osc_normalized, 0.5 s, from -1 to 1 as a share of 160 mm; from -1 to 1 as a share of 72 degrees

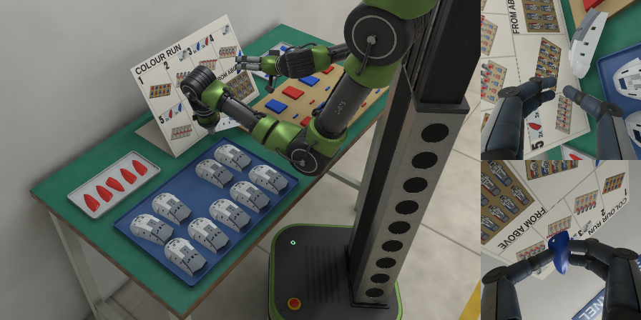R 376 -269 192, 93 -30 -21, 37 71 60, 17, tips 0 -17 128, 12 17 130, -12 17 131. L 465 -116 101, 13 -70 -70, -36 62 -69, 10, tips 0 12 139, 12 -15 142, -12 -15 142. Base. Camera 292 1016 1050, 4 -71 -70, -100 -6 0

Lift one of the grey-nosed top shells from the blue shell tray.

[0.150, -0.116, 0.137, -0.108, 0.068, -0.068, 0.77, 0.000, 0.000, 0.000, 0.000, 0.000, 0.000, 0.000, 0.000, 0.000, 0.055, 0.142, -0.025, 0.060, -0.098, -0.130, 0.21, 0.000, 0.160, 0.044, 0.000, -0.148, 0.037, 0.000, -0.126, 0.028, 0.000, 0.000, 0.000]
